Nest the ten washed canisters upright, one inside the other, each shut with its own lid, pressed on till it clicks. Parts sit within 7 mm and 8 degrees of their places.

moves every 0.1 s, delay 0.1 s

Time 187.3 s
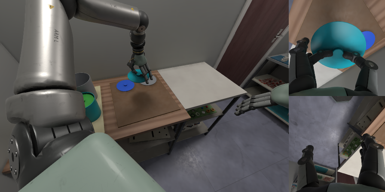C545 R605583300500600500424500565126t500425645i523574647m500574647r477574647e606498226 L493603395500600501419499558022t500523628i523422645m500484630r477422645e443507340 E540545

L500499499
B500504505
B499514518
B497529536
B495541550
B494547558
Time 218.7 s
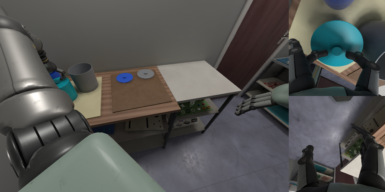C545 R606583300500600500424501565126t500425645i523574647m500574647r477574647e607498226 L354617398500600500563500577042t500531629i523403634m500471630r477397629e406526332 E540545

L500482498
L500486498
L500491498
hold
L501498499
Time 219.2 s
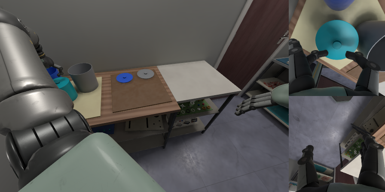C545 R606583300500600500424500565126t500425645i523574647m500574647r477574647e607498226 L354609398500600500563500577042t500531629i523402633m500471630r477397629e407522331 E540545

hold
hold
hold
B498507498
B496518494
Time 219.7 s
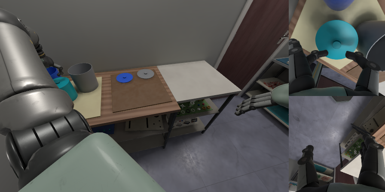C545 R606583300500600500424500565126t500425645i523574647m500574647r477574647e607498226 L354609398500600500563500577042t500531629i523402633m500471630r477397629e407522331 E540545

B494531489
B492541486
B490548484
B489552483
B489550484
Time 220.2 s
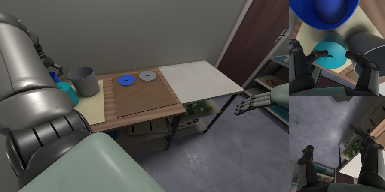C545 R605583300500600500424501565126t500425645i523574647m500574647r477574647e609498225 L354610398500600500563500577042t500531629i523402633m500471630r477397629e409523329 E540545

B491545485
B493537487
B495526491
B497514495
L502497496
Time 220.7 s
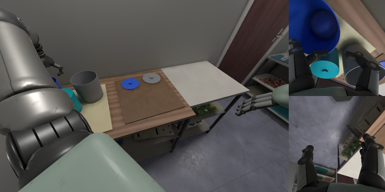C546 R607583300500600499424501565126t500425645i523574647m500574647r477574647e609498224 L355610398500600500563500577042t500531629i523402633m500471630r477397629e409521329 E540545

hold
hold
hold
hold
hold
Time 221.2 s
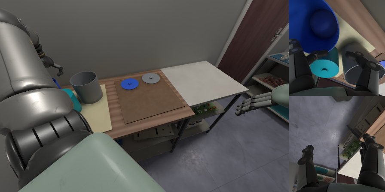C545 R606583300500600500424500565126t500425645i523574647m500574647r477574647e606498226 L354609398500600500563500577042t500531629i523402633m500471630r477397629e407522331 E540545

hold
hold
hold
hold
L502500495
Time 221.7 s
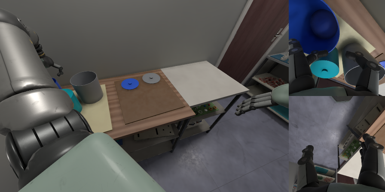C545 R606583300500600500424500565126t500425645i523574647m500574647r477574647e607498226 L354609398500600500563500577042t500531629i523402633m500471630r477397629e407522331 E540545

L505500490
L511499482500499500500
L516499473500498500500
L521499465500498500500
L525500459500497500500
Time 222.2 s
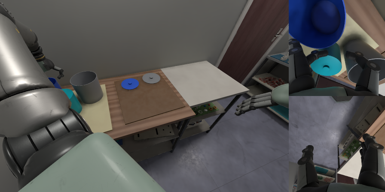C545 R606583300500600499424501565126t500425645i523574647m500574647r477574647e607498225 L359610389500600500562500578042t500531629i523402633m500471630r477397629e408513326 E540545

L527500458500497500500
L526501459500498500500
L522502464499498499500
L518501471499498499500
L512500480
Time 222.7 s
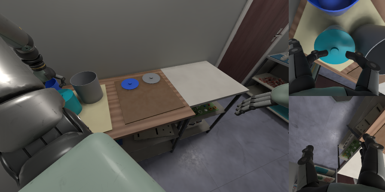C545 R606583301500600500424500565126t500425645i523574647m500574647r477574647e606498226 L372611369500600500558500581042t500531629i523402633m500471630r477397629e409496311 E540545

L508500487
hold
L501499497500499500500
hold
L500499499500500500500
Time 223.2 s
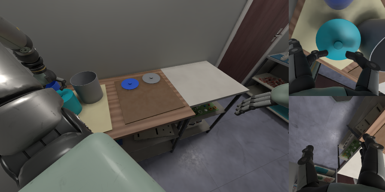C545 R606583301500600499424501565126t500425645i523574647m500574647r477574647e607498226 L375611365500600500557500582042t500531629i523402633m500471630r477397629e410493307 E540545

hold
hold
L499501500
L498505501
L498511502
L499515502t500498500m500501500
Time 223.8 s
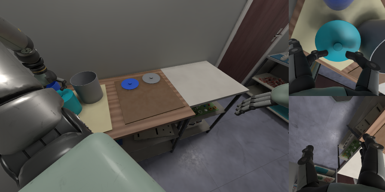C545 R606583301500600500424500565126t500425645i523574647m500574647r477574647e607498226 L375613366500600500558500582042t500531629i523402633m500471630r477397629e410494308 E540545

L500515501t500494500m500505500
L500513499
L500508498m500505500
L500504498t500497500m500505500
L500503498
